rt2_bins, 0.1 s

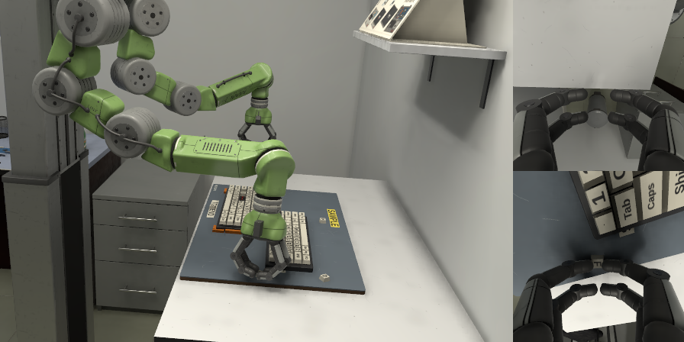R 454 -288 17, -5 -15 -99, 95 -30 0, 10, tips 18 -14 130, 18 12 130, -18 9 129, -18 -9 129. L 410 481 93, 0 5 -100, -100 0 0, 28, tips 18 22 130, 18 -22 131, -18 -22 131, -18 22 131. Base. Camera 459 -1273 575, -2 95 -31, 100 5 7

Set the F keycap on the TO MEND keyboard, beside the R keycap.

0 128 128 128 128 128 128 255 128 129 128 128 128 128 128 128 128 128 128 128 128 128 128 128 128 128 197 128 128 128 128 128 128 128 128 128 128 128 128 128 128 128
